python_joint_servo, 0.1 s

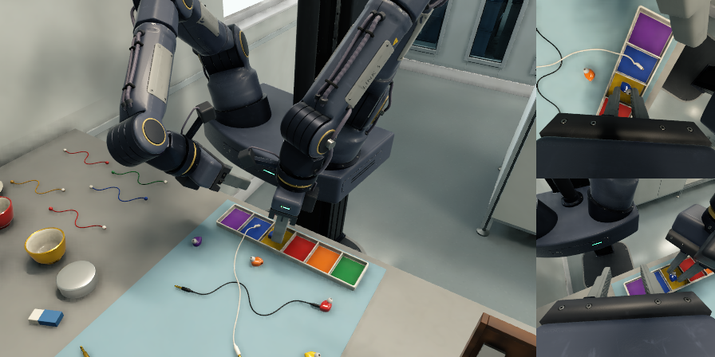R joints -35 64 -4 62 22 99 46, 361 130 91, -74 14 -66, 18 98 0, 50. L joints 14 13 5 126 -21 34 -57, 365 248 24, 12 -14 -98, -89 -45 -5, 18. Torso joints 421. Camera 803 597 581, -60 -52 -61, -66 75 1
right.servo_j([-0.613, 1.121, -0.062, 1.085, 0.379, 1.726, 0.799])
right.gripper.move(0.050)
left.servo_j([0.244, 0.220, 0.086, 2.200, -0.374, 0.596, -0.988])
left.gripper.move(0.018)
torso.move(0.421)

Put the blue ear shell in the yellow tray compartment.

right.servo_j([-0.604, 1.083, -0.065, 1.123, 0.370, 1.734, 0.789])
left.servo_j([0.244, 0.229, 0.082, 2.203, -0.381, 0.584, -0.983])
left.gripper.move(0.000)
